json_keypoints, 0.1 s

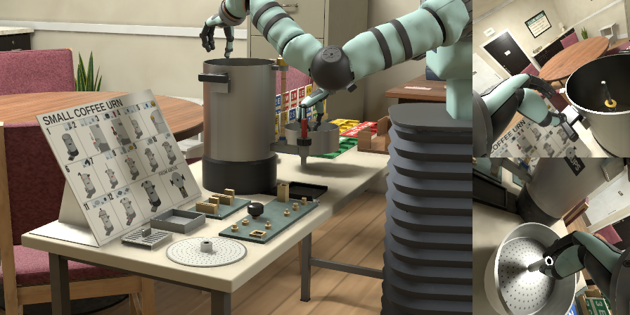R 375 -284 119, 0 0 -100, 91 41 0, 11, tips 13 24 104, 20 48 105, 5 49 105. L 591 43 372, 6 -35 -93, -82 51 -25, 41, tips 13 -12 104, 20 -65 105, 6 -66 106. Base. Camera 311 1824 548, 13 -96 -24, -99 -13 0
{"right": {"points": [374.5, -283.5, 239.0, 360.7, -290.3, 119.0, 389.3, -277.4, 119.0], "thumb": [12.7, 24.4, 104.4], "index": [20.5, 48.2, 104.9], "middle": [5.3, 48.6, 105.3]}, "left": {"points": [583.2, 85.1, 483.8, 565.8, 58.3, 364.2, 615.9, 27.4, 379.3], "thumb": [12.6, -12.4, 104.1], "index": [20.0, -65.5, 105.2], "middle": [5.9, -66.2, 105.7]}, "base": [0.0, 0.0, 0.000]}

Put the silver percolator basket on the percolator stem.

{"right": {"points": [374.9, -278.5, 293.2, 365.9, -282.8, 173.2, 384.1, -274.6, 173.2], "thumb": [12.9, 36.8, 100.9], "index": [19.3, 43.0, 103.1], "middle": [4.4, 41.8, 101.4]}, "left": {"points": [583.0, 85.5, 483.6, 565.6, 58.6, 364.0, 615.7, 27.7, 379.1], "thumb": [12.8, -12.4, 104.1], "index": [20.0, -66.1, 105.1]}, "base": [0.0, -0.1, 0.000]}
